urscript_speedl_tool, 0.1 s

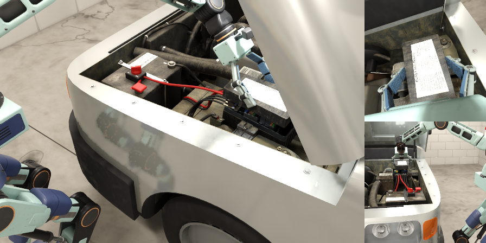R 238 620 796, 57 70 -43, -59 -2 -81, 119. Camera 738, 1 68 73, 100 -2 0

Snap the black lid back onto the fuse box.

speedl(in_tool([-0.053, -0.015, 0.058, 0.00, 0.00, 0.00]), a=5)
rq_move(61)
